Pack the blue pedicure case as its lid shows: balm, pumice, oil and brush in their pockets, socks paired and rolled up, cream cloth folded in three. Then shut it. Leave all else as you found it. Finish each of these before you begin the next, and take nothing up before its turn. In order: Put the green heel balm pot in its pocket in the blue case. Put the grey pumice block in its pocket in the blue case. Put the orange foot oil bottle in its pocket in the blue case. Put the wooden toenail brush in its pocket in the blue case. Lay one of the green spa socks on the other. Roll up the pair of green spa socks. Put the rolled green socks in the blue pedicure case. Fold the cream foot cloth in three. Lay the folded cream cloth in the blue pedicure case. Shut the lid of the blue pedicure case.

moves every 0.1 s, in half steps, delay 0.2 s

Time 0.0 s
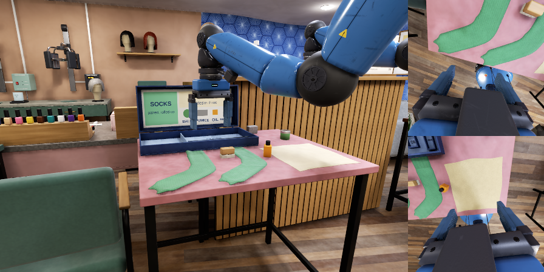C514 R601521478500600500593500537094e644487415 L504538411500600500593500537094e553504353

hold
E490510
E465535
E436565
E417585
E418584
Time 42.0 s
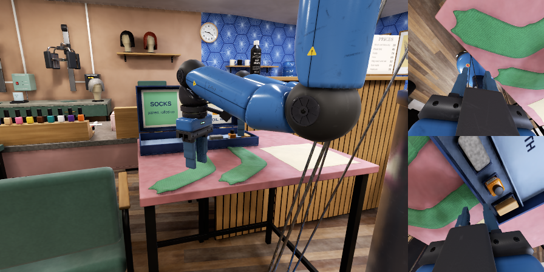C514 R539565495501600500510500599033e588514433 L496561397503600503559496581037e542514332

R486512470500450500500 L582528554503504497500
R489510478500462500500 L562520542
R497504490500482500500 L530508520502502499500
hold
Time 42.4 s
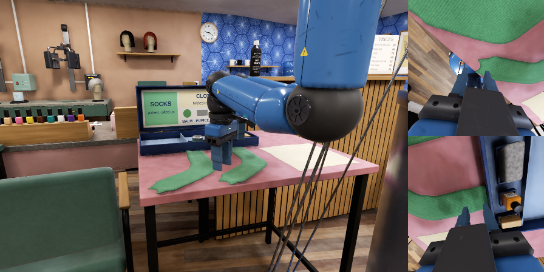C514 R536567488501600500473500596033e590514430 L514567408504600505562494579037e542514331

hold
hold
R500520500500500500493 L500520503
R501540502 L500538503
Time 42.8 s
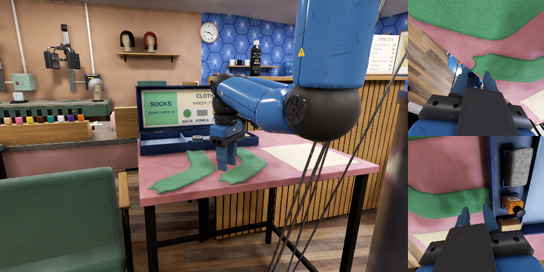C514 R536568488501600500469500595033e590514429 L516568409504600505562493578037e541514332

R503544500 L501544502
R503538500 L501540502
R503532500 L500532500
R501526502 L500524500
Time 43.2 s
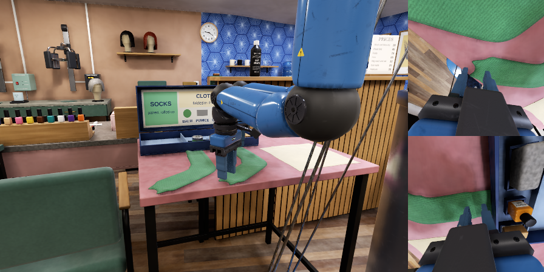C514 R536576488501600500469500595026e590514429 L516576410505600505562493578037e541514332

R500514500 L500514500
hold
hold
hold
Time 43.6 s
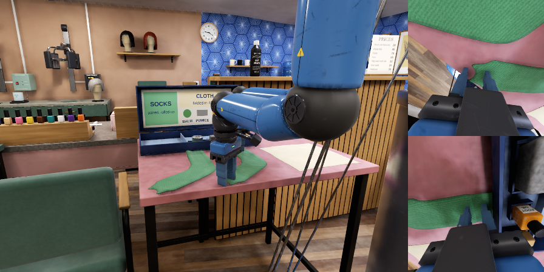C514 R536580488500600500469500595026e590514430 L516580410504600505562493578037e541514332

hold
R500504497500500500490 L502502506500500500462
R502506493500500500490 L506502510
R504506492498500501490 L509502514502500499500
R504508492 L510502512
R504508492499500498490 L510502512
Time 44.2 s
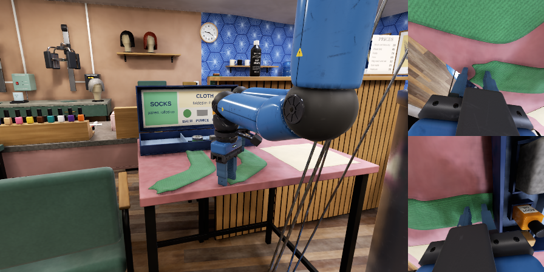C514 R536580487500600501469499595026e590514429 L517580410504600505562494578038e541514333

R505508491499500498492 L509500511
R504510492500500500495
L501502502
hold
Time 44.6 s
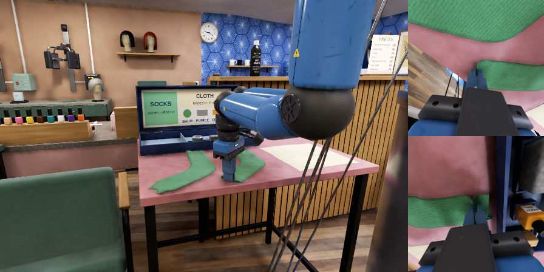C514 R536580486500600500469499595007e591514428 L519580413504600506562493578002e541514334

hold
hold
hold
R498480494 L493472498
R491452492 L486442496
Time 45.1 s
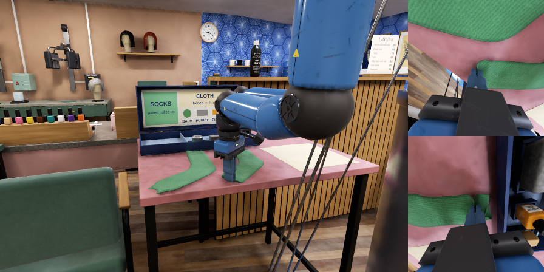C514 R537580486499600501469499595003e592514428 L519580413504600506562493578002e541514334

R477436491 L474434491
R464440486499502498500 L457442484500502500500
R443462475499504498500 L434464474
R422484466500504500500 L416488469498504501500
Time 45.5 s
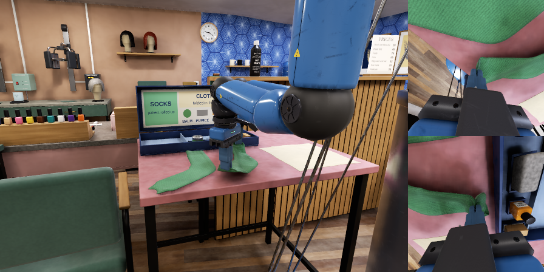C514 R533570484500600501469499595003e591514428 L514569412505600506562493578002e541514334

R415496461500504500500 L408500468498504501500
R414498463498504501500 L406502466498504501500
R413498461498504501500 L407500464498504501500
R415500461498504501500 L409502467498504501500
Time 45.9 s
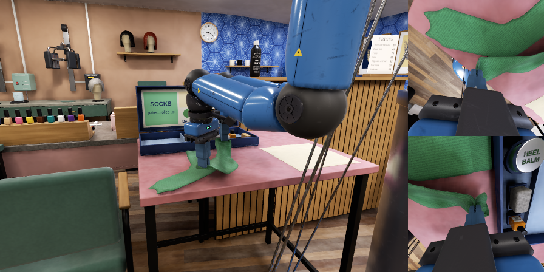C514 R517566477501600500472500596003e585514432 L496566405505600506564492576002e539514336

R424512472500504500500 L416512474498504501500
R434524487 L425522485
R450536500 L442536499
R465544508 L460544508501500502500
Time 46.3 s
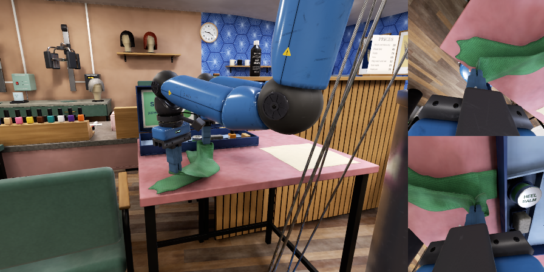C514 R499568470501600500475500597003e573512436 L477567398505600505567493574002e533513340

R478544508 L476546509
R488538505500500503500 L487540506
R496522501 L496524501
hold
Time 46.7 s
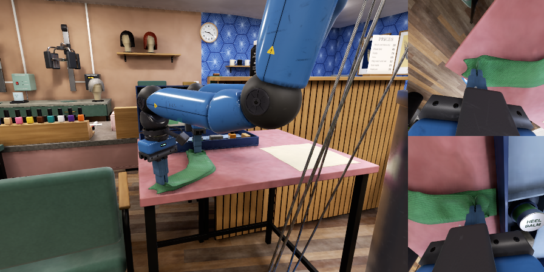C514 R491577471501600500475500597003e565509439 L469577400505600505567493574002e527512345

hold
hold
R501502504500500500524 L497500497500500500536
R498502507 L494500492
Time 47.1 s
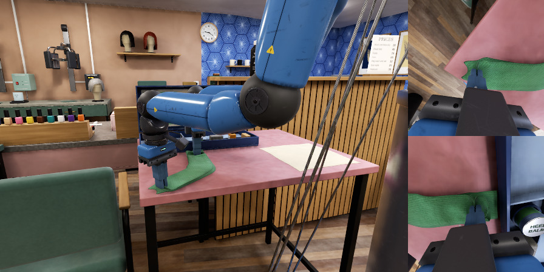C514 R491579471500600500475500597003e564509440 L468579400504600505567493574002e526512345

R496500508 L492500491
R499500508 L492498491
R499500508 L489498491
R499500508 L491500492
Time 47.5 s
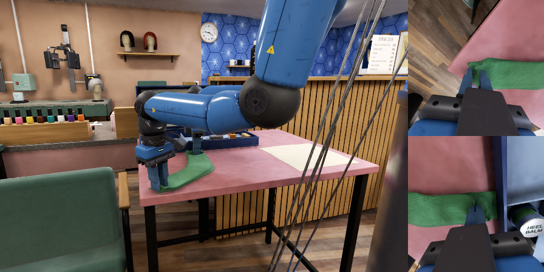C514 R491579472500600500475500597007e563508440 L467579398505600506567493574026e526512345

L496500495
hold
hold
hold
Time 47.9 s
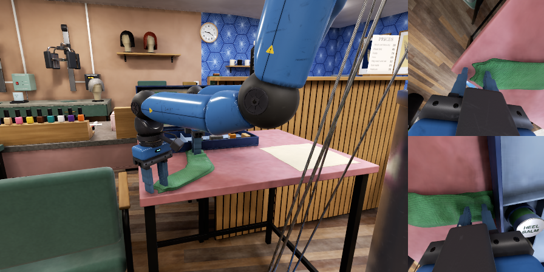C514 R491579474500600500475500597026e563508441 L466579397505600506567493574038e526512345

R500502500
hold
R500498500 L500498500
R500480500 L500478500
R500456500 L500454500
R494444487500506500500 L500440487
R491446468502512499500 L501440470
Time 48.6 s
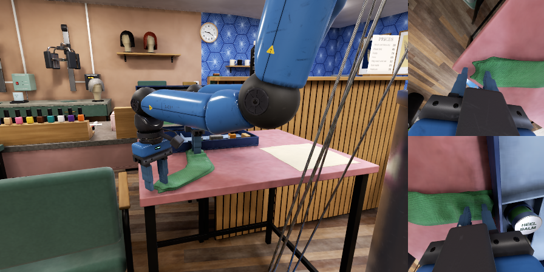C514 R491576474500600500475500597027e563508441 L466575397504600506567493574038e526512344

R484464443502522499500 L502454443498500501500
R474484420503530500500 L503470419498500504500
R470496408504534499500 L501476405500500506500
R471498407503534497500 L500478403
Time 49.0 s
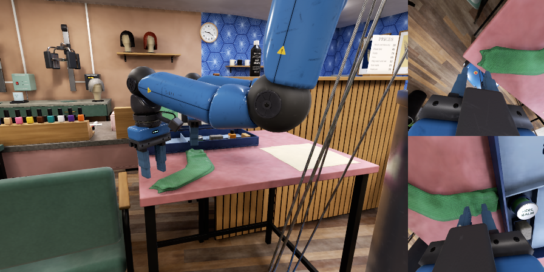C514 R488567464500600501487499599027e563509438 L466564388503600505567494574038e529513341

R470498408502534499500 L501478405500500503500
R470498408503534500500 L502478407498500504500
R471498409503536500500 L502480407498500504500
R471498409503536500500 L501480405498500504500
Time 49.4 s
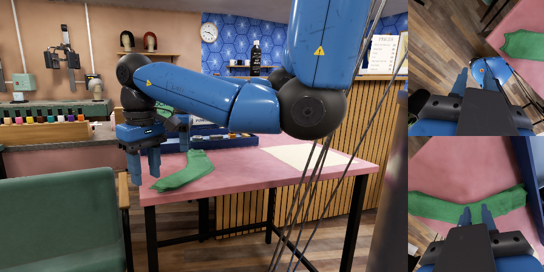C514 R481566444502600504513496599027e560508432 L466559367500600506567496574038e538514334

R472498408502534499500 L500478403498500504500
R471498407502534499500 L501478405498500504500
R470498408503534500500 L501478405498500504500
R470498408503534500500 L501480408498500504500
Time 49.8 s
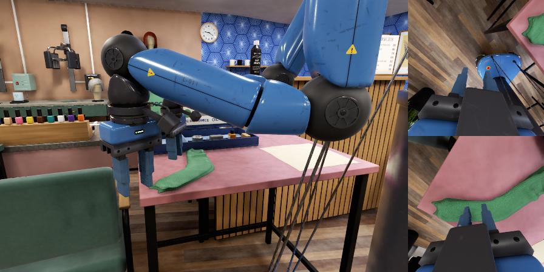C514 R475566423504600506539493592027e553505426 L467554346497600506567498574038e545514332

R471498409503536500500 L500486438498500504500
R472498411501534502500 L499494474
R483498439500522500500
R494498477
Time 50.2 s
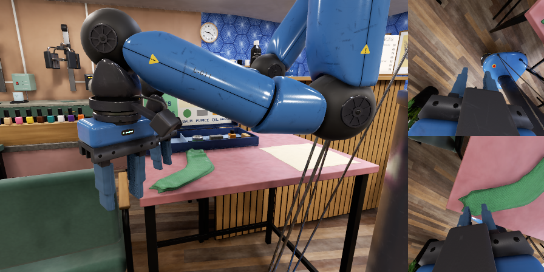C514 R468566403506600507562491578027e544499418 L467550330494600505567500574038e547514333

R499498498498502501500
hold
R503500503500500500500
R501502502500500500519
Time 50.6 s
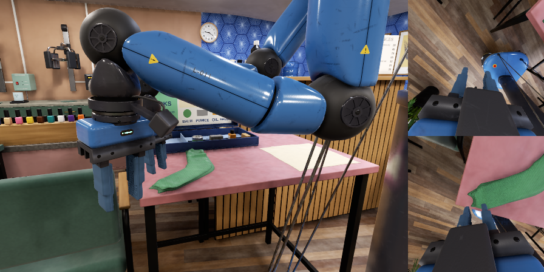C514 R466565397506600507567491574027e539496414 L467550330494600505567500574038e547514333

R500512503
R500526503500498500500
R501534504
R502536506500498500500
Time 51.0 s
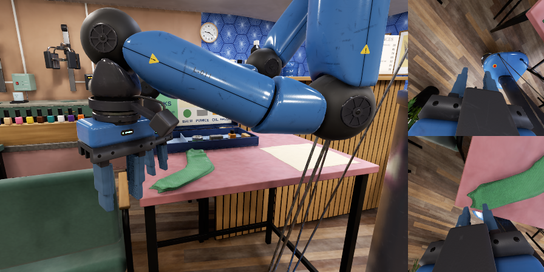C514 R467567398506600507567491574038e540496414 L467550330494600505567500574038e547514333

R501534504500498500500
R500532503500498500500
R501530502
R501528502
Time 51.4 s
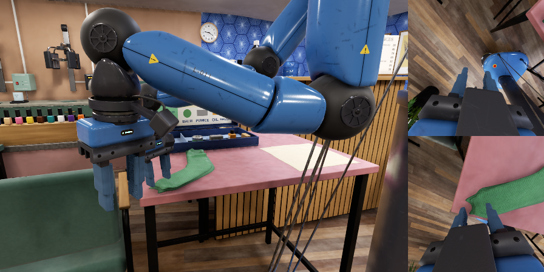C514 R467575399506600507566491575046e538495414 L467550330494600505567500574038e547514333

R500518500
hold
hold
hold
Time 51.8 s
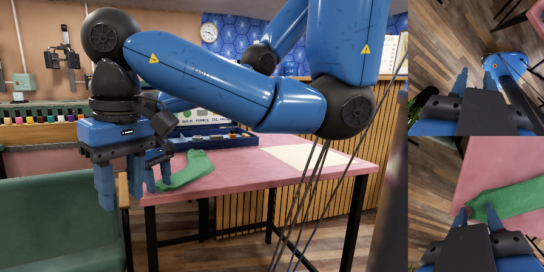C514 R467580399506600507566491575045e536493413 L467550330494600505567501574038e547514333

R504504505500500500460
R508504509500500500460
R510504512502500499460
R513504515
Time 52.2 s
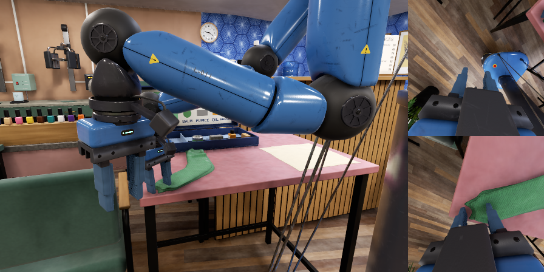C514 R467580399505600506566492575046e537494414 L467551330494600505567500574038e547514333

R514504514502500499460
R512504511
R508504506
hold
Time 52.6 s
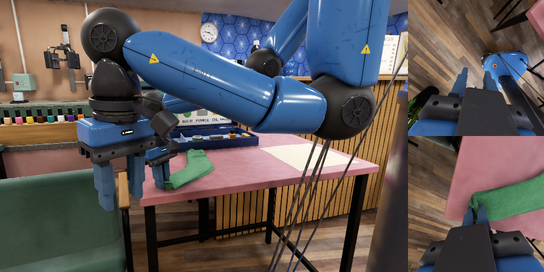C514 R469580402506600507565491575006e539496415 L467550330494600505567501574038e547514333

hold
hold
hold
hold
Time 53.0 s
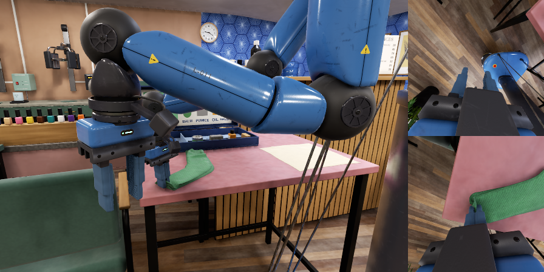C514 R470580402506600507565491575004e541497416 L467551330494600505567500574038e547514333

R505488503486500509500
R509468508476500521500
R516456516469500526500
R523454525465500530500
